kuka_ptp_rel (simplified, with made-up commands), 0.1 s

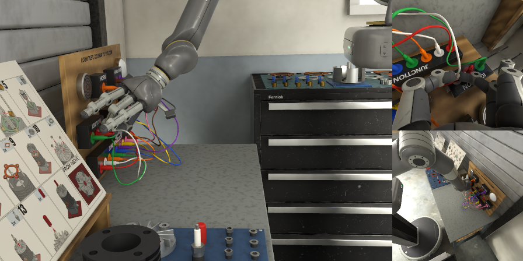R joints 21 59 26 104 -52 -24 -35, 735 143 145, 56 51 -65, -16 84 53, 3, tips 0 -15 157, 30 103 173, 0 11 159, -30 98 175. Torso joints 901. Base. Camera 274 1131 411, 22 -94 -24, -97 -22 -3

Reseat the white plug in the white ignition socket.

PTP_REL {A1 -0.01, A2 0.31, A3 0.21, A4 -0.61, A5 -0.64, A6 0.47, A7 0.36}
GRIP(0.0)
